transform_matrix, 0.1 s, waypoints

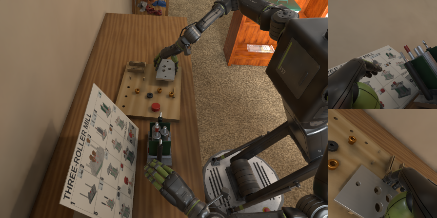R 460 -390 70, 0 -1 -100, 97 -23 0, 84, tips 17 -1 125, 21 98 126, 4 98 125, -13 97 121, -28 94 107. L 582 205 107, 44 -67 -60, -42 44 -80, 96, tips 15 12 123, 21 -106 124, 4 -106 125, -13 -107 122, -28 -104 102. Base. Camera 668 555 839, -14 -65 -74, -99 16 5
right matrix: 0.233 0.973 -0.004 0.460 0.972 -0.233 -0.006 -0.390 -0.007 -0.003 -1.000 0.070; gripper: 0.084; thumb: 0.017 -0.001 0.125; index: 0.021 0.098 0.126; middle: 0.004 0.098 0.125; ring: -0.013 0.097 0.121; little: -0.028 0.094 0.107
left matrix: -0.796 -0.418 0.438 0.582 -0.599 0.436 -0.672 0.205 0.090 -0.797 -0.597 0.107; gripper: 0.096; thumb: 0.015 0.012 0.123; index: 0.021 -0.106 0.124; middle: 0.004 -0.106 0.125; ring: -0.013 -0.107 0.122; little: -0.028 -0.104 0.102
base: 0.000 0.000 0.000

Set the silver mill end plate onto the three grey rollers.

right matrix: 0.233 0.972 0.002 0.476 0.972 -0.233 -0.006 -0.323 -0.005 0.003 -1.000 0.123; gripper: 0.070; thumb: 0.017 0.040 0.121; index: 0.020 0.078 0.128; middle: 0.005 0.085 0.125; ring: -0.012 0.090 0.122; little: -0.027 0.095 0.106
left matrix: -0.796 -0.418 0.438 0.581 -0.599 0.435 -0.673 0.206 0.090 -0.798 -0.596 0.107
